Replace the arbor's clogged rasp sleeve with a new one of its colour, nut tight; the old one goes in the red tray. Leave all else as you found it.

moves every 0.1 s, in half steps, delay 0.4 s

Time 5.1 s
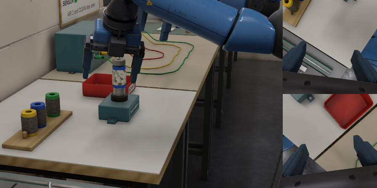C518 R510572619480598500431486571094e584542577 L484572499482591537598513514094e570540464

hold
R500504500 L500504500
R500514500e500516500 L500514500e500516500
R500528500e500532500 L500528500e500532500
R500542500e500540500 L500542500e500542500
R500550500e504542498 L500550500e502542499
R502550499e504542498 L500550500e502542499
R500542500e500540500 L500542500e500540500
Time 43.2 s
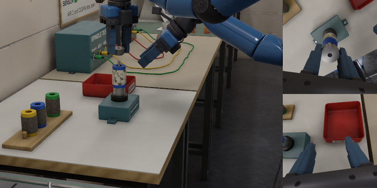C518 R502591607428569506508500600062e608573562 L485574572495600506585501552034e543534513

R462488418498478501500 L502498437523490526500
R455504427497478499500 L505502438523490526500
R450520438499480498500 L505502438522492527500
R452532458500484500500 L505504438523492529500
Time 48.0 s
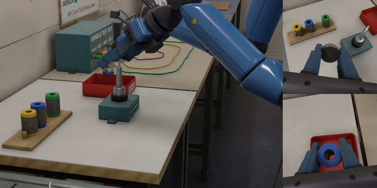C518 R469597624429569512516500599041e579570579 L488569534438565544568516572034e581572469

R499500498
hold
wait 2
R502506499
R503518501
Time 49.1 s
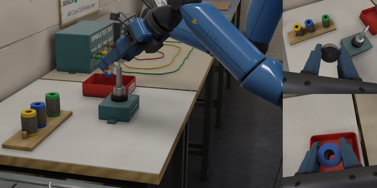C518 R469599624429569512516500599041e580570579 L488569534438565544568516572034e581572469

R502522499501500502521
R500510500
hold
hold
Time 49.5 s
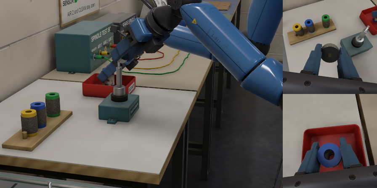C518 R469609624429569512516500599041e580571578 L488569534438565544568516572034e581572469

hold
hold
hold
hold
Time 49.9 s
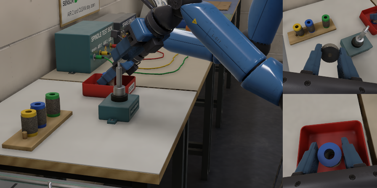C518 R469612624428568512516500599055e581571578 L488569534438565544568516572034e581572469

R506488499
R511474496
R518450492499498498500
R521430484499494498500
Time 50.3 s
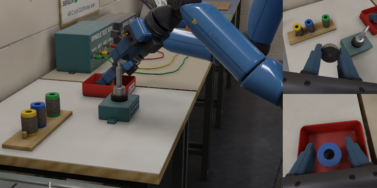C518 R469613624428569512516500599062e581571578 L488569534438565544568516572034e581572469

R510422460502486499500
R493426433502476499500
R478438414499470498500
R467450406499468498500
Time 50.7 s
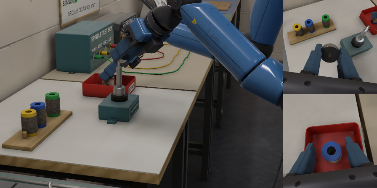C518 R472605623428569511515500599062e583571577 L488569534438565544568516572034e581572469

R459462401499468498500
R456470399500468500500
R456478399500466500500
R456484399499466498500
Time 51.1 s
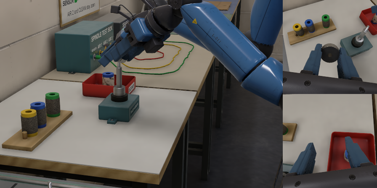C518 R469589605428570496494499600062e580571576 L488569534438565544568516572034e581572469

R452492401499468498500
R450498402500470500500
R451506403500470500500
R450514404499470498500
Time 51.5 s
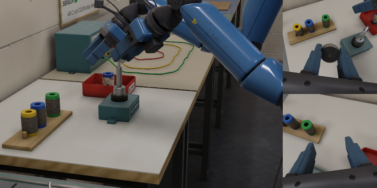C518 R459584583432570479470499595062e571568575 L488569534438565544568516572034e581572469

R450526409499472498500
R452536417500476500500
R459546438500480500500
R470548457500484500500
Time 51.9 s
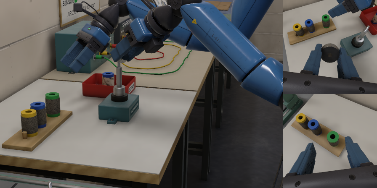C518 R449585564438571466451500587062e563565573 L488569534438565544568516572034e581572469

R484532479
hold
hold
hold
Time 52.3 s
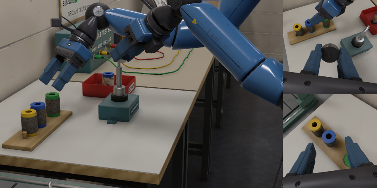C518 R439594548446572456437500577062e552559569 L488569534438565544568516572034e581572469

hold
R500500500
R499504498
R494514494
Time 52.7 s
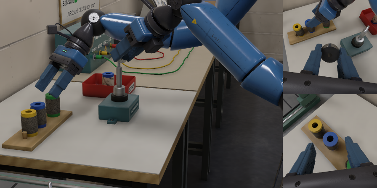C518 R438596546447571455435500576062e549557569 L488569534438565544568516572034e581572469

R487526489
R480538484
R479542482
R482538485
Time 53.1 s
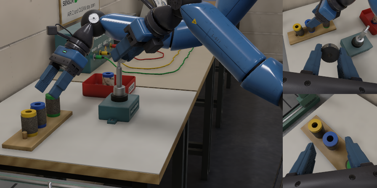C518 R438597546447571455435500576062e549557569 L488569534438565544568516572034e581572469

R486530487
R491520491
R495512496
hold
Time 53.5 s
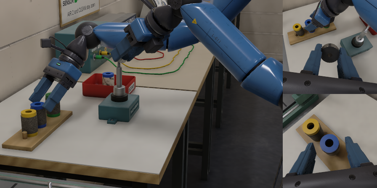C518 R433607542447572455435500576062e544553567 L488569534438565544568516572034e581572469

hold
R500498500500500500466
hold
hold
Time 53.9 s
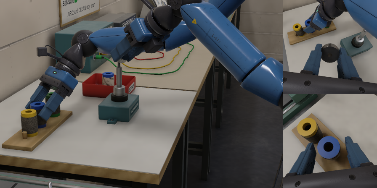C518 R432610541447571455435500576062e541551567 L488569534438565544568516572034e581572469

hold
hold
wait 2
R500504500500500500500
hold
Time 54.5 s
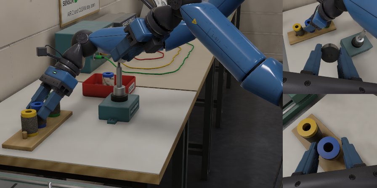C518 R432609541446571455435500576039e541551567 L488569534438565544568516572034e581572469

hold
hold
R498496501
R498484501
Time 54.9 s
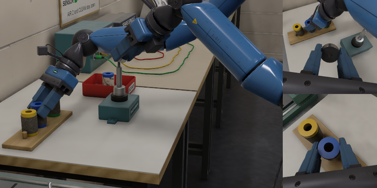C518 R432609541446571454435500576039e542551567 L488569534438565544568516572034e581572469

R500458500
R506436503500504500500
R520422512501508502500
R537420521500510500500
R550426529498512501500
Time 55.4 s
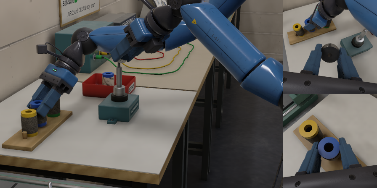C518 R432607541447571455435500576039e542552567 L488569534438565544568516572034e581572469

R560434535498514501500
R568440540500514500500
R572446543500516500500
R574452544500516500500
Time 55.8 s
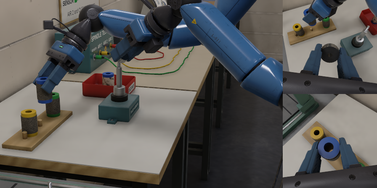C518 R439589545443571459441500581039e551559568 L488569534438565544568516572034e581572469

R577456544500516500500
R580460545500518500500
R581466547500518500500
R581470547500518500500
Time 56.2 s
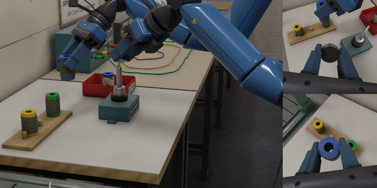C518 R454577555438571466451499587039e564566569 L488569534438565544568516572034e581572469

R579476548500520500500
R572492543500518500500
R557506533499514498500
R531508519500508500500
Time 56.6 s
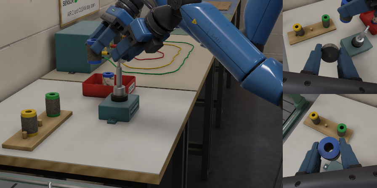C518 R470570563434571474462499593039e574570570 L488569534438565544568516572034e581572469

R508504507500504500500
hold
R500500500
hold
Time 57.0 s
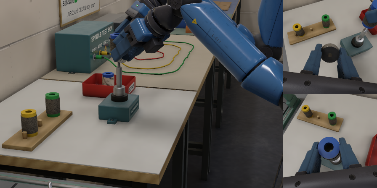C518 R483569572432571481473500596039e587573569 L488569534438565544568516572034e581572469

hold
hold
R503498501
hold
